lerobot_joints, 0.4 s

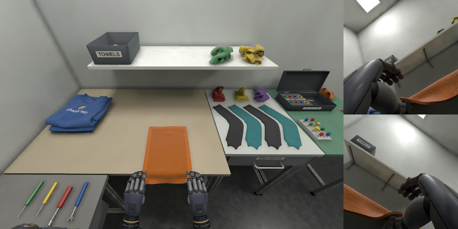R joints 6 30 -83 87 72 86 -53, 376 -79 23, 96 13 -24, 24 3 97, 52, tips 15 14 125, 21 80 125, 4 80 126, -13 80 122, -27 82 109. L joints 18 36 -99 90 -98 -97 128, 378 127 24, 96 -11 -24, -24 3 -97, 51, tips 15 -14 124, 21 -80 125, 4 -80 125, -13 -81 122, -27 -81 109. Torso joints 739. Base. Head 0 43. Camera 133 0 656, 73 0 -68, 0 -100 0
{"right_j1.pos": 6.5, "right_j2.pos": 29.8, "right_j3.pos": -82.6, "right_j4.pos": 87.3, "right_j5.pos": 71.5, "right_j6.pos": 85.7, "right_j7.pos": -53.5, "right_grip.pos": 54, "right_thumb_x.pos": 15.3, "right_thumb_y.pos": 13.5, "right_thumb_z.pos": 124.5, "right_index_x.pos": 20.8, "right_index_y.pos": 80.2, "right_index_z.pos": 125.4, "right_middle_x.pos": 4.3, "right_middle_y.pos": 80.0, "right_middle_z.pos": 125.7, "right_ring_x.pos": -12.5, "right_ring_y.pos": 80.5, "right_ring_z.pos": 121.9, "right_little_x.pos": -27.1, "right_little_y.pos": 81.6, "right_little_z.pos": 109.0, "left_j1.pos": 17.5, "left_j2.pos": 35.9, "left_j3.pos": -98.6, "left_j4.pos": 89.5, "left_j5.pos": -98.3, "left_j6.pos": -96.7, "left_j7.pos": 127.5, "left_grip.pos": 53, "left_thumb_x.pos": 14.7, "left_thumb_y.pos": -14.1, "left_thumb_z.pos": 124.3, "left_index_x.pos": 21.1, "left_index_y.pos": -80.0, "left_index_z.pos": 125.1, "left_middle_x.pos": 4.0, "left_middle_y.pos": -80.1, "left_middle_z.pos": 125.5, "left_ring_x.pos": -12.6, "left_ring_y.pos": -80.8, "left_ring_z.pos": 121.7, "left_little_x.pos": -27.0, "left_little_y.pos": -81.0, "left_little_z.pos": 108.8, "t1.pos": 738.9, "forward.pos": 0.0, "left.pos": 0.0, "turn_left.pos": 0.0, "pan.pos": -0.1, "tilt.pos": 42.9}

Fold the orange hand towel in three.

{"right_j1.pos": 6.3, "right_j2.pos": 29.2, "right_j3.pos": -82.6, "right_j4.pos": 85.8, "right_j5.pos": 71.3, "right_j6.pos": 86.1, "right_j7.pos": -52.6, "right_grip.pos": 41, "right_thumb_x.pos": 15.4, "right_thumb_y.pos": 19.3, "right_thumb_z.pos": 124.5, "right_index_x.pos": 20.8, "right_index_y.pos": 72.7, "right_index_z.pos": 125.5, "right_middle_x.pos": 4.3, "right_middle_y.pos": 71.0, "right_middle_z.pos": 125.7, "right_ring_x.pos": -12.5, "right_ring_y.pos": 72.0, "right_ring_z.pos": 122.0, "right_little_x.pos": -27.5, "right_little_y.pos": 72.9, "right_little_z.pos": 109.0, "left_j1.pos": 17.2, "left_j2.pos": 35.2, "left_j3.pos": -98.5, "left_j4.pos": 88.1, "left_j5.pos": -98.4, "left_j6.pos": -97.0, "left_j7.pos": 128.3, "left_grip.pos": 41, "left_thumb_x.pos": 14.8, "left_thumb_y.pos": -19.5, "left_thumb_z.pos": 124.3, "left_index_x.pos": 21.1, "left_index_y.pos": -72.5, "left_index_z.pos": 125.1, "left_middle_x.pos": 4.0, "left_middle_y.pos": -72.5, "left_middle_z.pos": 125.5, "left_ring_x.pos": -12.5, "left_ring_y.pos": -73.3, "left_ring_z.pos": 121.8, "left_little_x.pos": -27.8, "left_little_y.pos": -71.9, "left_little_z.pos": 108.8, "t1.pos": 738.9, "forward.pos": -0.1, "left.pos": 0.0, "turn_left.pos": 0.0, "pan.pos": 0.1, "tilt.pos": 43.0}
